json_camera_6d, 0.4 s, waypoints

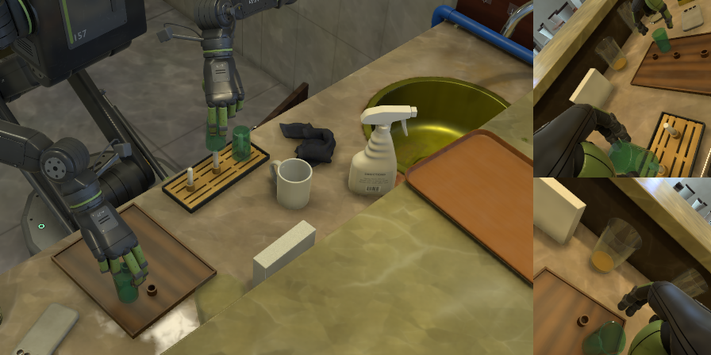R -257 156 1311, -3 70 72, 70 53 -48, 71, tips 15 4 125, 23 90 126, 7 89 126, -10 41 66, -21 39 60. L -105 -113 1512, -3 69 72, -18 -71 68, 32, tips 15 -22 124, 24 -70 125, 6 -70 125, -10 -43 56, -22 -42 51. Base. Camera 1153, 2 -70 -71
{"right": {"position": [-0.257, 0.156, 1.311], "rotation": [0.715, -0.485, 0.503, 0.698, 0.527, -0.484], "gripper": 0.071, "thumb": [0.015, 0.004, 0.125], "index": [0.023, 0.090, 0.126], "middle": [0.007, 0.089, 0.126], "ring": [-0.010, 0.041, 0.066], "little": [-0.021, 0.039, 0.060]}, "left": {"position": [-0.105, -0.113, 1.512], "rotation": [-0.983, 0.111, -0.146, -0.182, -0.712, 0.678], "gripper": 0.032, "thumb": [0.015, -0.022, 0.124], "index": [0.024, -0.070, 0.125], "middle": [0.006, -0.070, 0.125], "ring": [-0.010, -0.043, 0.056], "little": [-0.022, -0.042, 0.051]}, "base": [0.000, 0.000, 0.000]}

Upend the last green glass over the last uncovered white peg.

{"right": {"position": [-0.257, 0.173, 1.328], "rotation": [0.716, -0.485, 0.502, 0.698, 0.528, -0.484], "gripper": 0.063, "thumb": [0.015, 0.008, 0.125], "index": [0.023, 0.086, 0.126], "middle": [0.007, 0.084, 0.126], "ring": [-0.010, 0.041, 0.066], "little": [-0.021, 0.039, 0.060]}, "left": {"position": [-0.108, -0.084, 1.540], "rotation": [-0.983, 0.133, -0.125, -0.182, -0.710, 0.680], "gripper": 0.017, "thumb": [0.016, -0.042, 0.119], "index": [0.023, -0.060, 0.123], "middle": [0.006, -0.060, 0.122], "ring": [-0.011, -0.043, 0.056], "little": [-0.021, -0.042, 0.051]}, "base": [0.000, 0.000, 0.000]}
